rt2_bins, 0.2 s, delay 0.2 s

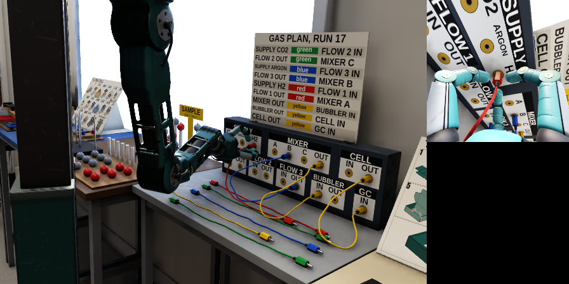R 498 371 136, 93 37 -8, 32 -68 66, 33, tips 0 -25 136, 21 12 136, -21 12 136. Base. Camera -50 -882 456, 31 93 -22, 95 -31 3

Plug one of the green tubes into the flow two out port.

0 115 123 134 128 128 128 191 128 128 128 128 128 128 128 128 128 128 128 128
